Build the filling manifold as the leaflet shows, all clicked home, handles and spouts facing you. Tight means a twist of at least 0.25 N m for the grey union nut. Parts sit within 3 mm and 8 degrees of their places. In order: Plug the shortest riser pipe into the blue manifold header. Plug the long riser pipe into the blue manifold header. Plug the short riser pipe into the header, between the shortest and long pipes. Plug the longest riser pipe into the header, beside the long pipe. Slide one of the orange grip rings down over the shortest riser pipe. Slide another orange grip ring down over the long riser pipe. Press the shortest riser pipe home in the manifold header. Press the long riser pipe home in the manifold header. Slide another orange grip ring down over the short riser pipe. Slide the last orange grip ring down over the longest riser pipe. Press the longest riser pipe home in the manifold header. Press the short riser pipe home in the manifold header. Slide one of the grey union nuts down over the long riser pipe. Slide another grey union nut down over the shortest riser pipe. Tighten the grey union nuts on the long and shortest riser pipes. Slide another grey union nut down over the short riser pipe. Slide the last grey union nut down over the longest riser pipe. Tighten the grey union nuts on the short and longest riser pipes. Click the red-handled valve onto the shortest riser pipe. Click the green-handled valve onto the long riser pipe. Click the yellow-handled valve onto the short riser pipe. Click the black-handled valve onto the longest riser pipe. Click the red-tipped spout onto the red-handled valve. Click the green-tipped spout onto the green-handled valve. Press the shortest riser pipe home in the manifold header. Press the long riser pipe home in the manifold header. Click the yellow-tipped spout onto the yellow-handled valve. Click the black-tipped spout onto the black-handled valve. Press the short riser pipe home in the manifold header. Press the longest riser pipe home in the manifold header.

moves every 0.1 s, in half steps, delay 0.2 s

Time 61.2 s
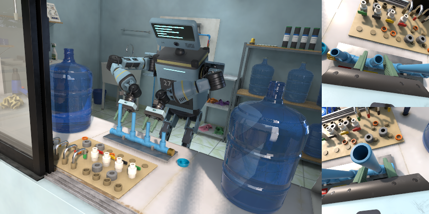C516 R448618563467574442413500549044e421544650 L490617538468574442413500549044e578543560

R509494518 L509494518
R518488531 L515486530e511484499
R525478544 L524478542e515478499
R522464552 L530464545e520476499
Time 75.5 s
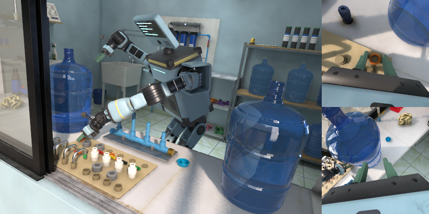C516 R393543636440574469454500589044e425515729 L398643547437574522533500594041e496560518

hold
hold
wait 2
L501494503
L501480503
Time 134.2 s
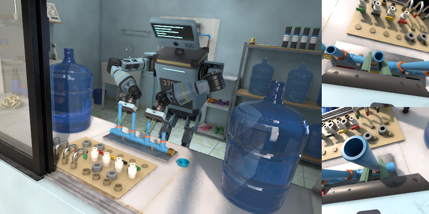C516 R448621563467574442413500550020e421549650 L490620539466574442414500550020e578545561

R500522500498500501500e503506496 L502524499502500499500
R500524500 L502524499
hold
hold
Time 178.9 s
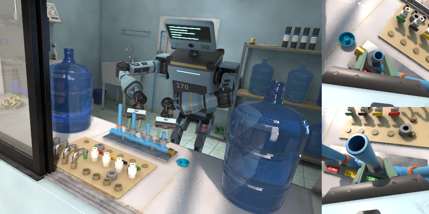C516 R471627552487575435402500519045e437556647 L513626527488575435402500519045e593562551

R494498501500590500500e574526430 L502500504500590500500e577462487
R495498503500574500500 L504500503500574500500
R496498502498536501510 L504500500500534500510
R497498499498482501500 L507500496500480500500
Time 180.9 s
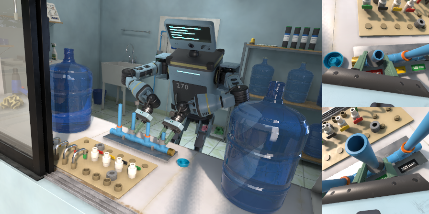C516 R470627553448575458437500578045e451564633 L512627528448575458437501578045e612557546

R503502496500444500500e450480539 L506498495500444500500
R503500496499418498500 L501500497500418500500
R503500496499404498500e426470574 L501498497500406500500e415536515
R504502498500400500500 L504502498500400500500
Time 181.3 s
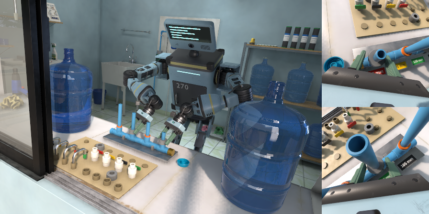C516 R470627552448574458437499577055e451564633 L513627528449575458436500577055e613556546

R506500499500404500500e451462561 L502500499497404499500e395526532
R507500501500418500500 L503500501499420498500
R506498499499442498500 L503498501500442500500
R504500498499470498500 L504502503500470500500
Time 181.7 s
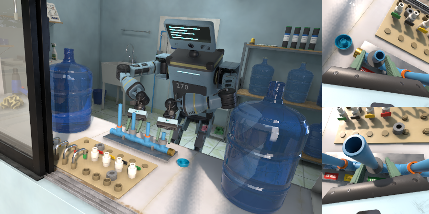C516 R470627552489575434401500516055e437557648 L513627527490574434401500515055e593564551

R502498499500490500500
L500500500
R500500500
hold
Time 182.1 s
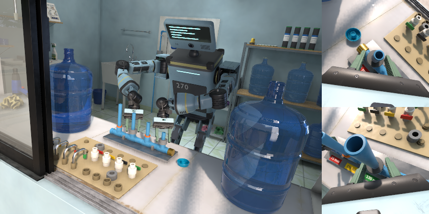C516 R471627552508574433401500489055e435552650 L514626527508574434401500488055e585566555

hold
L499500498
hold
hold
R498500501500528500460 L498500501500528500460
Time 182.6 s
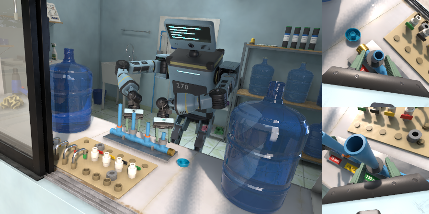C516 R471627552508574434401500489055e435552650 L514626527507574433401500489055e585566555

R497500499500558500460e514538484 L496500502500558500460e559480474
R497500499500580500460 L498500501500578500460
R492498497498594501490e548536439 L496500502500592500490e597470470
R493498499498598501490 L497500504500598500490
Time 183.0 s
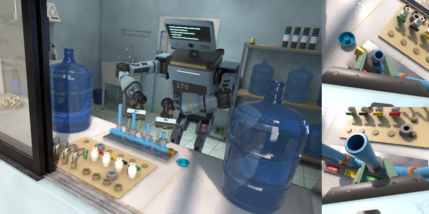C516 R471627552489575435402500517045e436556649 L513626527488574434402500518045e591564552

R494498501498598501490e575530423 L499500503500598500490e590464483
R494498501500584500500 L500498504500584500500
R496498502500562500510 L502498504501560502510
R497498499498512501500 L504498500500510500500
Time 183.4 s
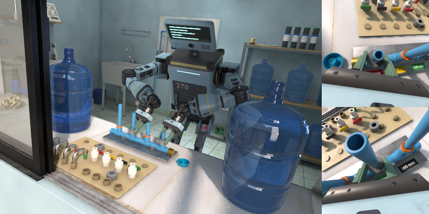C516 R470627553448575459439500579045e449564634 L512627528447574459439501579045e611558546

R501502497500460500500e465484527 L504498495500460500500e486520503
R498500496500426500500 L502502499502426499500
R501500497500408500500e424470571 L501500497500408500500e423536513
R504502498500402500500 L503502496499400498500
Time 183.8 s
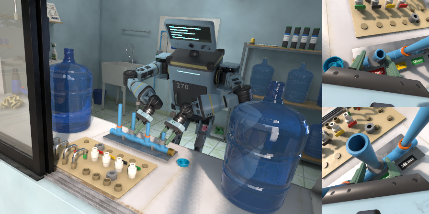C516 R470627552449575457436500576055e452565632 L512627528449575457436500577055e614556546

R505500497500400500500e442462571 L504500495499400498500e391530529
R505500497500412500500 L504500500499412498500
R506498499500430500500 L503498501497430499500
R504498500499458498500 L503500501500458500500
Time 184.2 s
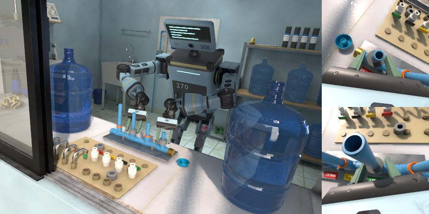C516 R470627552490575434401499515055e438558647 L513627527490575434401500515055e595564550

R501496497499484498500 L503500501500486500500
hold
R500500500
hold
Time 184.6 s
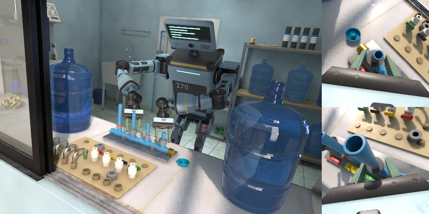C516 R471627552508574433401500488055e435553651 L514626528508574434401500489055e585567555

hold
R498500501500502500460 L500500500500500500460
R498500501500504500460 L500500500500502500460
R496500500501516502460 L498500501500516500460
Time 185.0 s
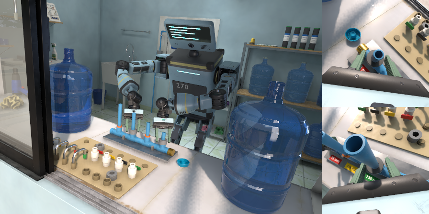C516 R471627552508574433401500489054e435553651 L514626528508574433401500489055e585567555

R493500499501530502490e505516493 L497500499500530500490e532486483
R493500499501536502490 L498500501500536500490
R493500499501536502490 L498500501501534502490
R493500499500528500500 L500500500501526502500
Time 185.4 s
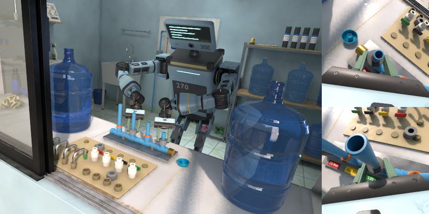C516 R471627552498574433400500503045e435555650 L513626527497574433400500504045e588566553

R496500500500518500500 L500500500500516500500
R496500500501514502500 L500500500500512500500
R496500500500514500500 L500500500501512502500
R496500500500512500500 L500500500501512502500
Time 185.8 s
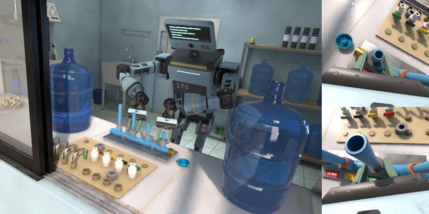C516 R471627552486575435402500521045e437558648 L513627528486574435402500522045e594564551

R496500500501512502500 L500500500501510502500
R496500500501514502500 L500500500501510502500
R496500500500514500500 L500500500501512502500e513490495
R496500500500512500500 L501500502501512502500
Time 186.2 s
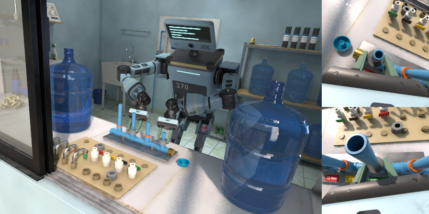C516 R471627552480575436405500530045e439560646 L513627528480574436405500531045e597564550

R496500500501512502500 L501500502501512502500
R496500500501514502500 L501500502501512502500
R496500500500514500500e507498487 L501500502501512502500
R496500500500512500500 L502500499501510502500
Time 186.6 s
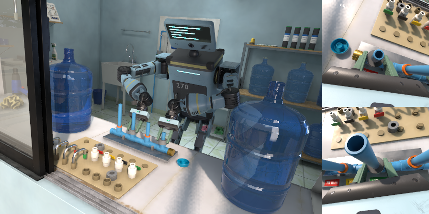C516 R471627552474575439408500539045e440561644 L512627528474574438408500540045e600562549

R496500500501512502500 L502500499501510502500
R496500500501514502500 L503500501501512502500
R496500500500514500500 L503500501501512502500
R496500500500512500500 L503500501501510502500
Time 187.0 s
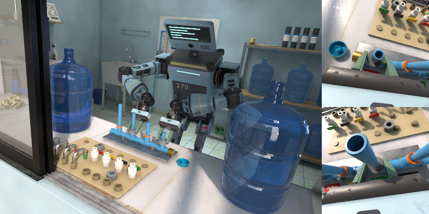C516 R470627552469575441412500547045e442561642 L512627528468574441412501548045e603562548

R496500502501512502500 L503498501501510502500
R496500500500514500500 L503498501501512502500
R496500500500514500500 L503498501501512502500
R496500500501512502500 L503498501501510502500e512490498
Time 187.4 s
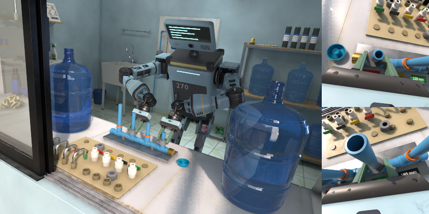C516 R470627552463575444417500555045e444562640 L512627528463574444417501556045e605561548

R496500502500512500500 L503498501501510502500
R496500502500514500500 L503498501501512502500
R498500501500514500500 L503498501501512502500
R498500501500512500500 L503498501501512502500
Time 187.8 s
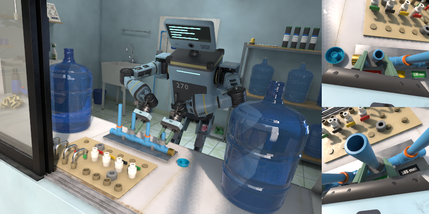C516 R470627552458575448422500563045e446563638 L512627528458574448423501563045e608560547

R498500501500512500500 L502498499501510502500
R498500501500512500500 L502498499501510502500
R498500501500512500500 L502498499501512502500
R498500501500514500500 L502498499501512502500
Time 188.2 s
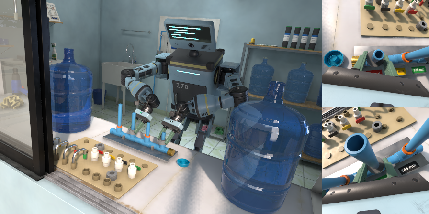C516 R470627552453575452429500570045e448564636 L512627528454574452429501570045e610559547

R498500501500514500500 L502498499501512502500
R498500501500522500500e519500481 L503498501501520502500
R496500502500530500500 L503498501501530502500
R498500501500526500500 L503498501501526502500
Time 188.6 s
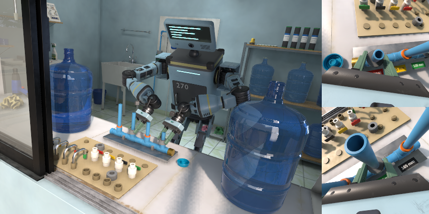C516 R470627553448575458437500577045e450565634 L512627528449575457437501577045e612558547

R500500500500496500500 L500500500500496500500
hold
hold
hold
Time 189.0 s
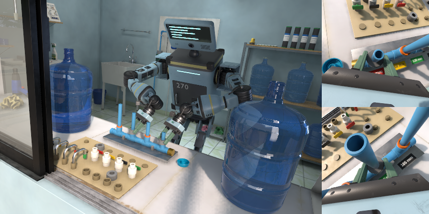C516 R470627553445575462443500582045e453566631 L512627528445574462443501582045e614557546

hold
R500500500500510500500 L502498499500508500500
R500500500500518500500 L504498500501518502500
R500500500500514500500 L506496499501516502500
hold
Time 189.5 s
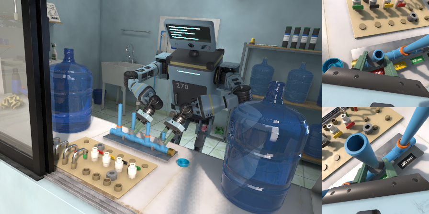C516 R470627553444575464447500585045e454566631 L512627528444574463446501584045e614557546

hold
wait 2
L502498499500500500510
L500500500500498500500
L500500500500498500500
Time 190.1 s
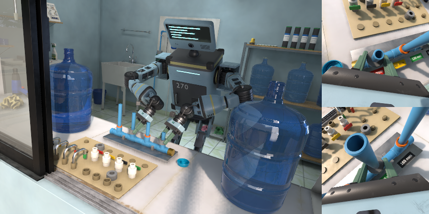C516 R470627553442574466450500586045e455567630 L512627528443574465449501586045e616557546

hold
L498500501
hold
hold
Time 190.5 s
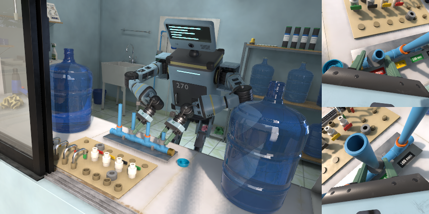C516 R470627553442574467450500587045e455567630 L512627528443574464448501585055e615557546

hold
hold
hold
L503500501
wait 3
R502500499500482500510
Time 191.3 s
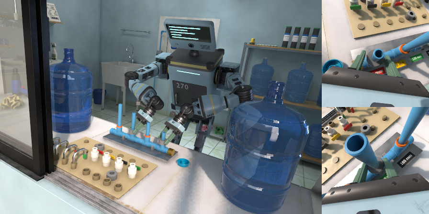C516 R470627553442574467450500587045e455567630 L512627529443574465448501585055e615557546

R501500497500460500500e465484527
R501500497500444500500
R501500497500432500500
R501500497500426500500e444474558
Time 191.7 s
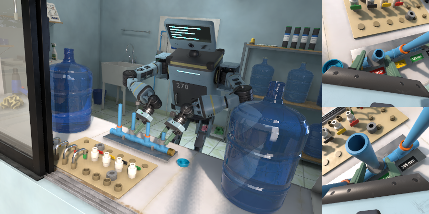C516 R470627552450574456434500575055e451565633 L512627529443574465448501585055e615557546

R503500496500422500500
R504500498500426500500
R504500500500432500500e468468539 L500502500
R504500500500444500500
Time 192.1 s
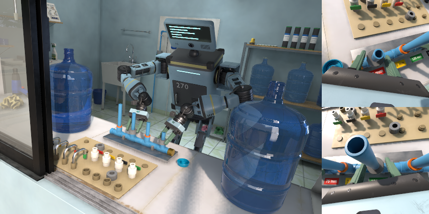C516 R470627552482574436404500527055e440560645 L512627529443574465448501585055e615557546

R502500499500458500500
R500500500500476500500
hold
hold
